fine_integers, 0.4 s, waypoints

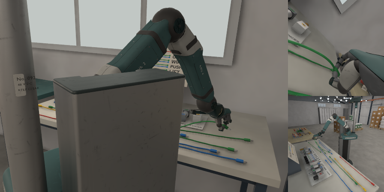R 41 -649 85, -12 -35 -93, 10 -94 34, 2, tips 18 35 105, 20 58 107, 6 45 62. Base. Camera -426 226 502, 74 -61 -29, -63 -78 4
4132,-64948,8459,27822,1100,-1929,198,1796,3471,10537,1978,5800,10748,637,4539,6245,0,0,0

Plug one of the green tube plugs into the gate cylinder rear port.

13990,-64759,11096,27075,-1583,3388,0,1980,5083,9639,2193,4239,9694,641,4467,6217,0,0,0
